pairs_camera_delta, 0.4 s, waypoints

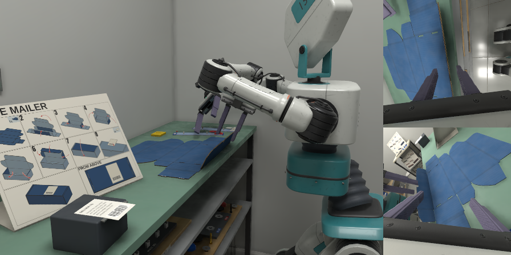R 61 -21 1593, -18 71 -68, -51 52 69, 128. L 134 27 1380, -34 88 32, 87 43 -25, 52. Base. Camera 1249, -1 -98 -20

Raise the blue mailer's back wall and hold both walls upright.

R: position x=+0 y=+0 z=+0 rotation rx=+0.1 ry=+0.0 rz=-0.1 | L: position x=-11 y=+31 z=+13 rotation rx=-0.1 ry=-0.3 rz=-0.1 grip=-48 | base forward=+0 left=+0 turn_left=+0.0
